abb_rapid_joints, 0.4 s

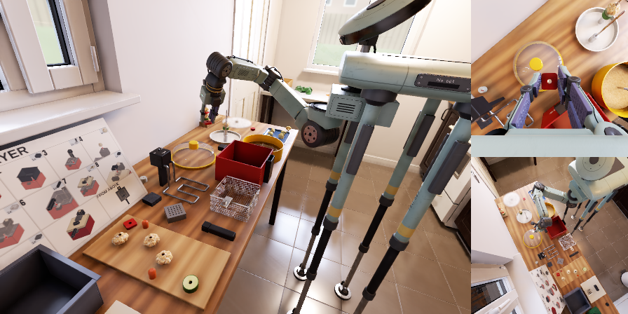R joints 39 112 -70 111 95 -111 -68, 684 93 218, 32 -27 -91, -64 -77 0, 30. Torso joints 618. Base. Camera 248 925 546, 29 -83 -48, -93 -37 7
MoveAbsJ [38.6,112.1,-69.6,110.6,94.8,-110.6,-67.8], vmax, fine, tool0;
g_MoveTo 30.5;
Set_torso [617.9];
Set_base [0.0,0.0,0.0];

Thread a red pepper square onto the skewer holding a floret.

MoveAbsJ [51.0,114.2,-70.5,107.5,96.1,-111.7,-65.8], vmax, fine, tool0;
g_MoveTo 28.3;
Set_base [-0.2,0.2,0.0];
